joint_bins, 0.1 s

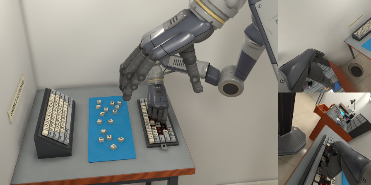R joints 47 24 -32 77 49 -109 -103, 405 -258 18, 0 0 -100, -11 99 0, 10, tips 17 29 106, 18 65 108, 7 43 75, -10 40 66, -21 39 59. L joints 54 94 -36 99 75 -115 35, 454 274 475, 0 0 -100, -100 0 0, 96, tips 15 12 123, 21 -106 124, 4 -106 125, -12 -107 122, -28 -104 102. Torso joints 675. Base. Camera 498 743 750, -1 -85 -52, -100 1 0

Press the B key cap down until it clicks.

128 129 128 131 126 127 129 28 128 128 128 128 128 128 128 128 128 128 128 128 128 128 128 128 128 128 128 128 128 128 255 128 128 128 128 128 128 128 128 128 128 128 128 128 128 128 128 128 128 128
